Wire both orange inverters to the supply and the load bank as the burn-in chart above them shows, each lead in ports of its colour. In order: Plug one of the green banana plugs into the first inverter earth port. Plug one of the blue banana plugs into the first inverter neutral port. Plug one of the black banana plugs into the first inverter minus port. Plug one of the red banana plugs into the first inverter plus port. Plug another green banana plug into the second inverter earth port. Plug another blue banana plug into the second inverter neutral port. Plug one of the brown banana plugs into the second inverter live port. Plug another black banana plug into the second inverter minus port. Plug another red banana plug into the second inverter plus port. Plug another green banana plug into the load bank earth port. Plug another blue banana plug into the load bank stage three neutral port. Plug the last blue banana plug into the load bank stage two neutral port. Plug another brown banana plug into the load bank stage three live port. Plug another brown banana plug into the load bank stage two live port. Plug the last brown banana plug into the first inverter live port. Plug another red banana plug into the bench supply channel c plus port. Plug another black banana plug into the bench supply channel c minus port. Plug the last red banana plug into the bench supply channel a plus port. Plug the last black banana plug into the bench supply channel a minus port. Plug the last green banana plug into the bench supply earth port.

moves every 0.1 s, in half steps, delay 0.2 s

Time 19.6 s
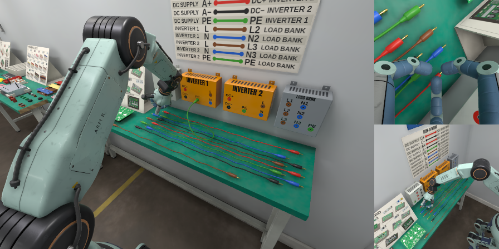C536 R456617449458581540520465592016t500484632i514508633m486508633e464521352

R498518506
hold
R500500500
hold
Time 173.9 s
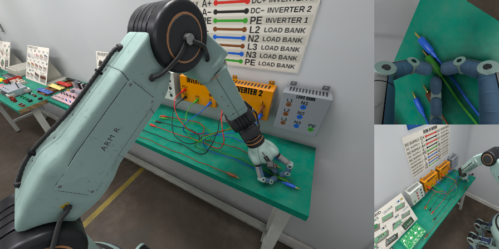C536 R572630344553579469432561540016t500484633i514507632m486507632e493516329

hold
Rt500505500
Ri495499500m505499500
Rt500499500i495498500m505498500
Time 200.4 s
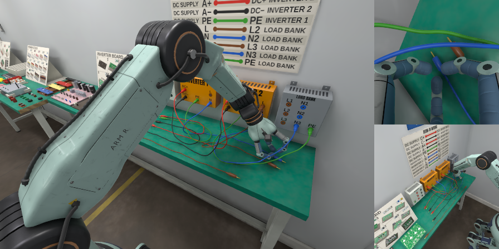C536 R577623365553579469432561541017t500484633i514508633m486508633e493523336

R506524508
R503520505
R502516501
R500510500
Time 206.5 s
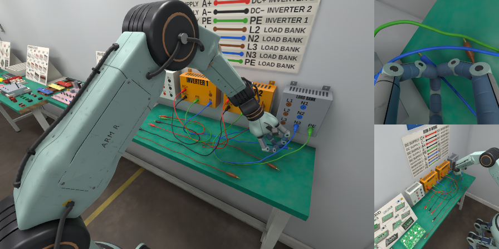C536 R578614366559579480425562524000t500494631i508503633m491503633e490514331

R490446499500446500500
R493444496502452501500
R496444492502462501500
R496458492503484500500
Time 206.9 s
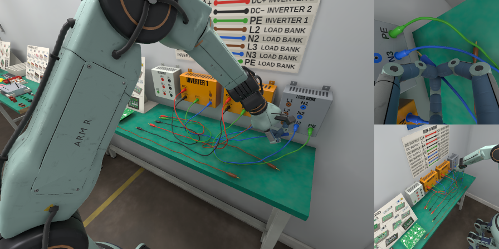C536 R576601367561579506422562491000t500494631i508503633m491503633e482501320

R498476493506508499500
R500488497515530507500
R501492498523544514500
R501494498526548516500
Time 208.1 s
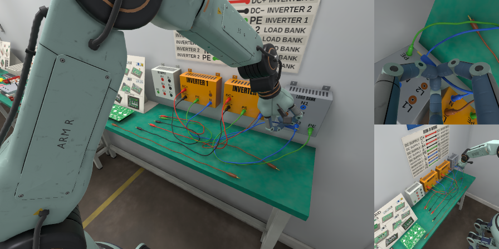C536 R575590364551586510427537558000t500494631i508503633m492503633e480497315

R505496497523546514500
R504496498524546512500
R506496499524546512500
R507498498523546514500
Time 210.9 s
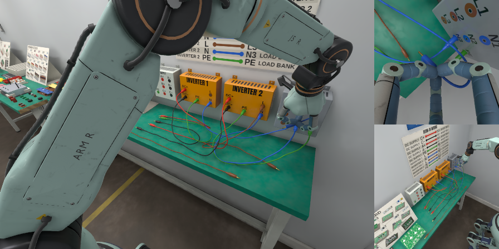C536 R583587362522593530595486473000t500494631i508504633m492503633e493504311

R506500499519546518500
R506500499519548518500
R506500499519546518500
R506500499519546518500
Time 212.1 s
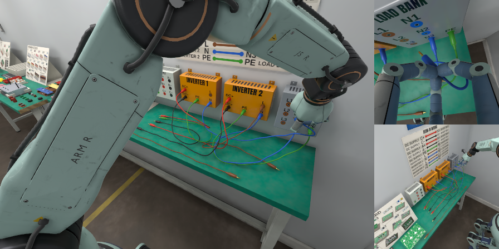C536 R587587363525585546517543411000t500494631i508504634m492503634e495504308

R503504503520544519500
R503506503517540517500
R505504504514534514500
R505506507509524508500
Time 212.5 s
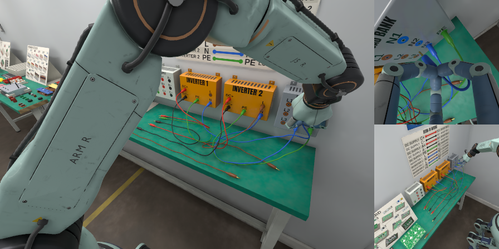C536 R588588363528582550480556420000t500494631i508504634m492504634e495504308

R506508508504516501500
R503506505503508500500
hold
R500500500
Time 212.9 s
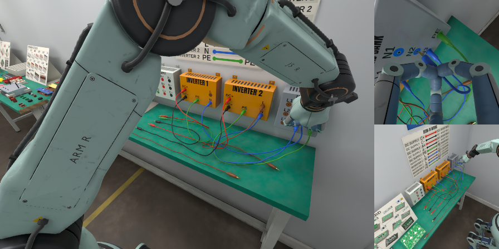C536 R590589365533580550461560430000t500494631i508504634m492504634e494504308

hold
R499500502
R496504507
R494508513501500498500
R495508512
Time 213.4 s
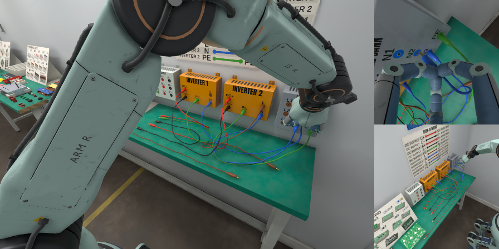C536 R590589365534580550460560431000t500494631i508504634m492504634e494504308

R498506506
R499504504
R499504504
R499506507
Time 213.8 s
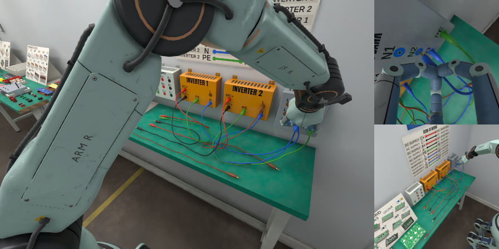C536 R589591367534579551461561431000t500494631i508504634m492504634e494504309

R499506507
R502502507
R505500507
R505500507
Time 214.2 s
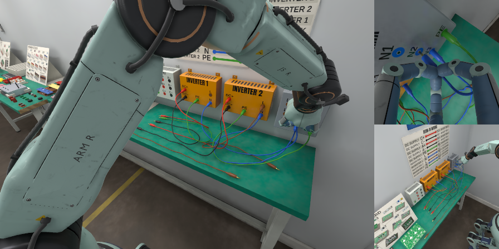C536 R589592369534579551461561431000t500494631i508504634m492504634e495505310

hold
hold
hold
hold
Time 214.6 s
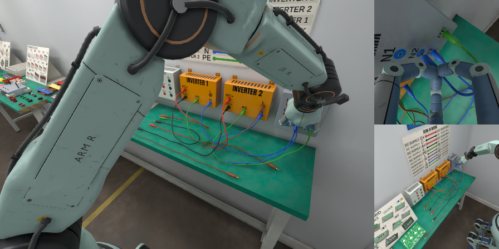C536 R589592369534579551460561431000t500494631i508504634m492504634e495505310

R505500507
R508500512
R510502513
R510500513
R510500516
R512500517
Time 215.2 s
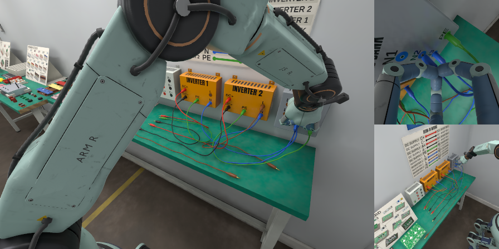C536 R590592370534579551460561431000t500495630i508505634m492504634e496506311

R510502516
R510502516
hold
Rt500509493
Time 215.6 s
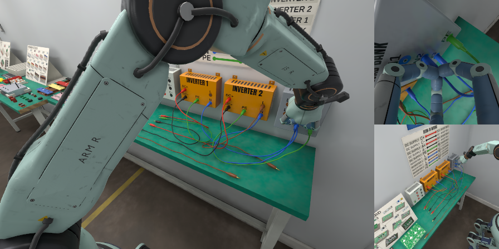C536 R591592371534579551460561431000t500496630i508506634m492505634e497507311

hold
hold
R502502507t500507495i483488485m517489485
R499502502t500499498i491493491m509494491
R498504499t500491502i502499497m498500497
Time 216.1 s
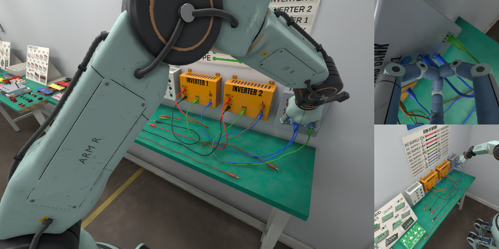C536 R591591372534579551460561431000t500496630i508507634m492506634e497507312

Rt500488503i506502499m495503499
R495496496t500489503i507504500m494504500
R492490488t500490503i507504501m494504501
R488484477498496499500t500491501i507504501m493504501
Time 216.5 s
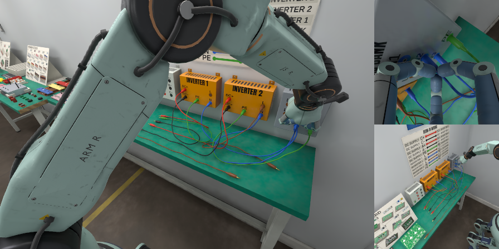C536 R591592371534579551461561431009t500488631i511506632m489506632e496507311

R484482469494488495500t500495500i504503500m495503500
R486484470486470488500t500499499
R489494470481452482500
R495502472481444479500t500501500
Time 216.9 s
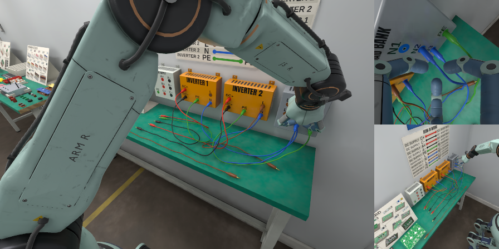C536 R588588366533580551468560427026t500478633i518510633m482510632e493503309

R496504473483444480500
R498506475483442480500
R499510476485442480500
R499512476485440480500
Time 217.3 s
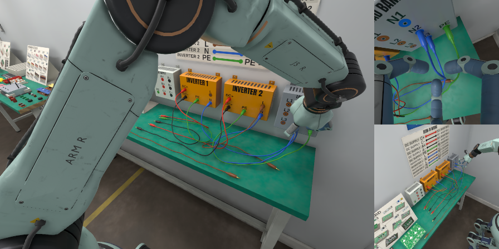C536 R586588360525582551510550414026t500479633i518511632m481511632e494503306

R499512476488440480500
R501512477491440480500
R501512477491442480500
R502510478494442479500
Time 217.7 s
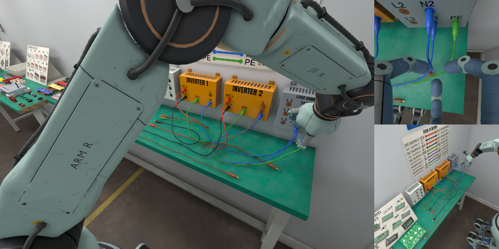C536 R586591355516584551549538422026t500479633i518511632m481511632e498505305

R501510477495440481500
R502510478497440479500
R501510480497438479500
R501510480499440479500
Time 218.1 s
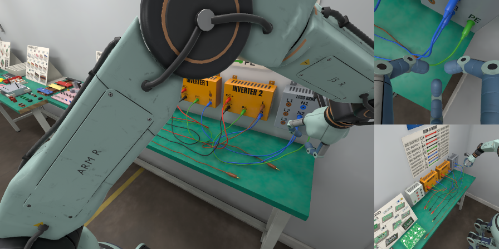C536 R586593351507585552584524450026t500479633i518511632m481511632e502508303

R502510478502440478500
R501508480504440480500
R501510483504440480500
R503510484505442478500
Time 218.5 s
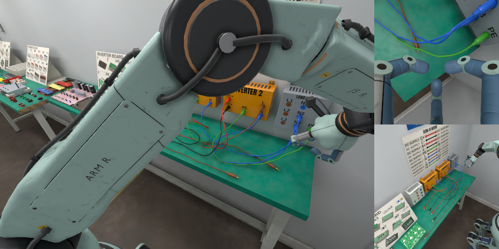C536 R586595345496585552600505500026t500479633i518511632m481511632e507513301

R500514484507440480500
R499516486509440479500
R499520489511440481500
R499526492513442482500
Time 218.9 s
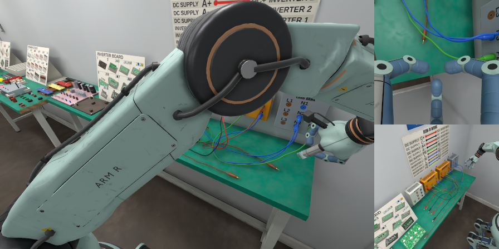C536 R585598342486585551589489543026t500479633i518511632m481511632e512518299

R498536493514442483500
R495556496515444489500
R493576502514450493500
R493582505508470499500
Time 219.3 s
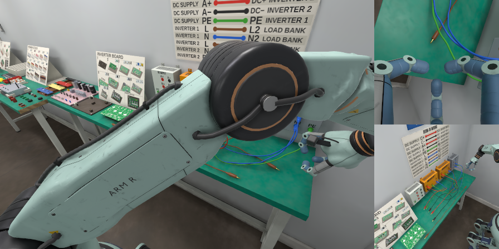C536 R584605340474582551559472575026t500479633i518511632m481511632e518526298

R494578508501488506500
R494560508499498507500
R496542505499500504500
R499522502
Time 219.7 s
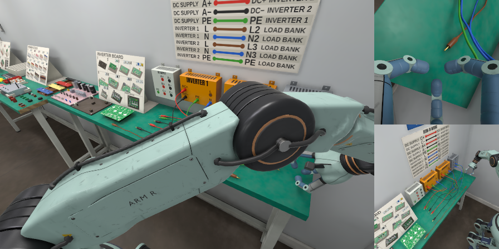C536 R583622341463580548544469584026t500479633i518511632m481511632e525540299

R500506500500500500500
hold
hold
R489504522500496500500
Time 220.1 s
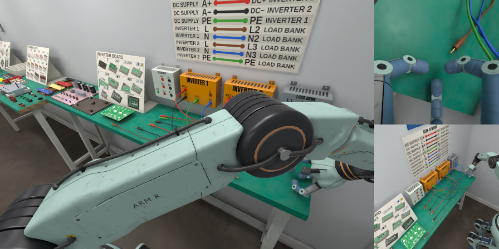C536 R582626341462579548544470584026t500479633i518511632m481511632e526545300

R477510546502492501500
R468510551500492500500
R468506541
R469502534
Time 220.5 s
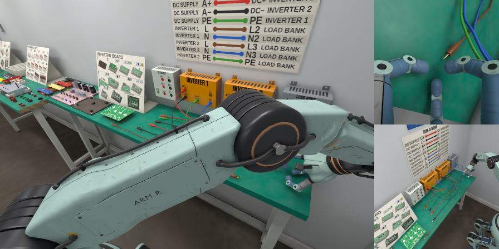C536 R580627346460579547542469586026t500479633i518511632m481511632e526545303

R474504528
R482504522t500503499i497498499m503498499
R490506512t500502500i498499500m502499500
R495508506t500503498i496498498m504498498
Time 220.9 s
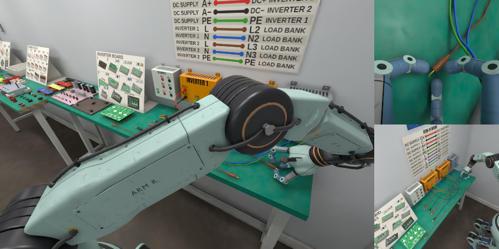C536 R573628355460579546540470586026t500479633i518511632m481511632e523541308

R499508502t500499500i501500500m500500501
Rt500500501i501500501m500500501
Rt500503501i497498501m503498501
Ri497498501
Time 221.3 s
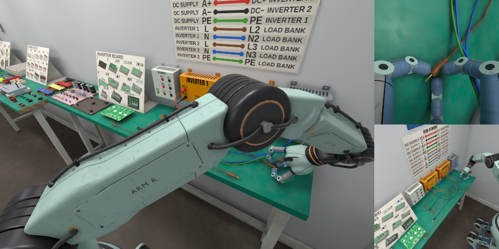C536 R572629356460579546540470586021t500482631i516509632m484510632e522541309

Rt500504500i496498500m504497500
Rt500504500i496498500m504497500
hold
Rt500501499i497498498m503498498
Rt500507495i491494493m510493492
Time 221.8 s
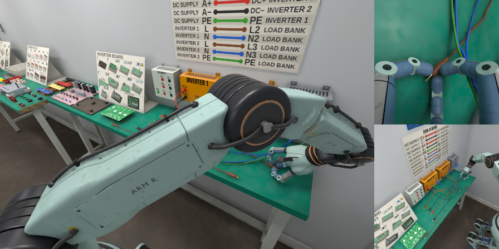C536 R572629356460579546540470586013t500486632i512507632m488508632e522541309

Rt500512492i485491488m516490487
Rt500512492m515489487
Ri490495494m514489488
Rt500510494i497498500m510489490
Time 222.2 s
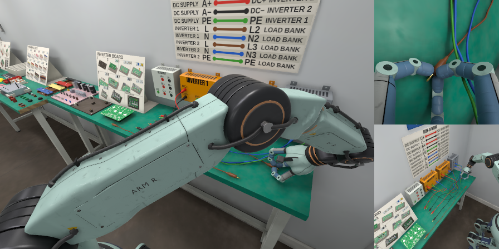C536 R572629356460579546540470586006t500486632i506503628m490508632e522541309

Rt500505498i503502505m505494496
R501498498t500503499i506504507m501496498
R505496494i506504507m501496499
R513494482t500501500i509505508m498498500
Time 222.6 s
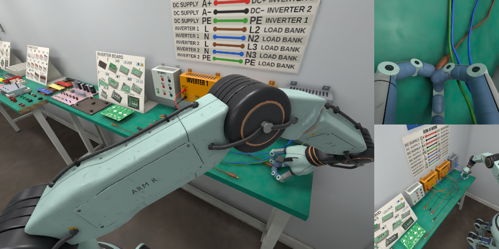C536 R572629356460579546540470586000t500488632i501500624m493508632e522541309

R518494466
R515496466m499498500
R507498482
hold
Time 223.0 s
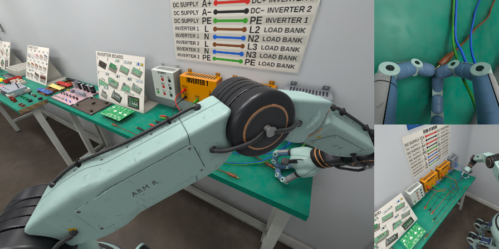C536 R575628352460579547540470586005t500489632i508504631m491506632e523541306

R500500500
hold
R502500501500502500500t500492500i507505500m493504500
R503498503500504500500t500490500i508505500m491505500
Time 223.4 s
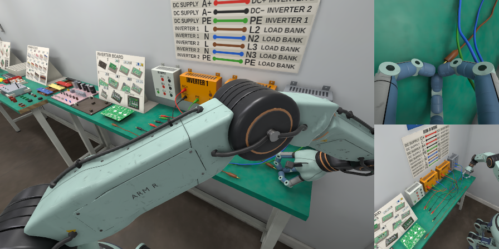C536 R575628350460579547540470586006t500489633i510505632m491506633e524542305

R505496504500506500500
hold
R498500506
R482500522i501501500
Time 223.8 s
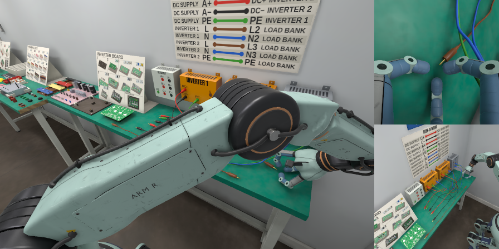C536 R576628350462579548543470585024t500480633i517510632m483510633e524541305

R472500534
R471500535
R479502529t500501500i499500500m501499500
R485506518
